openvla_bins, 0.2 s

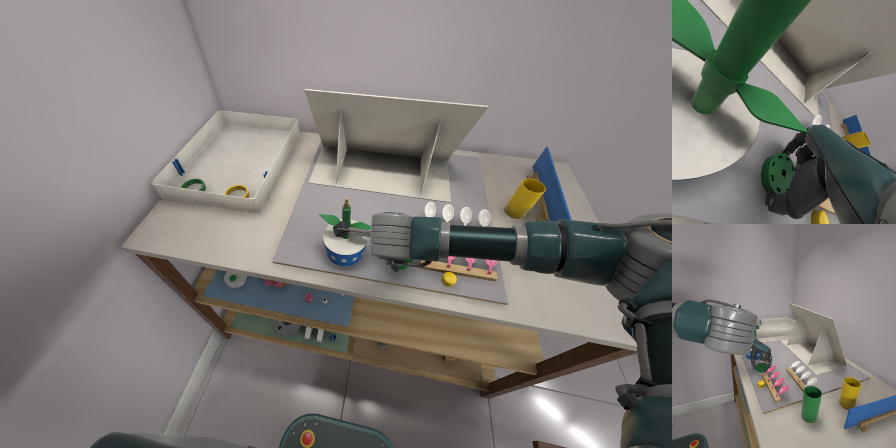R 152 72 653, 20 67 72, 35 -73 59, 36, tips 15 10 124, 15 78 125, 6 44 64, -10 41 58, -21 41 52. Base. Camera 579, 0 -63 -78

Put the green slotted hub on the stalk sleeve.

128 128 128 128 128 128 55 128 128 128 128 128 128 128 129 128 128 129 127 128 128 128 128 128 128
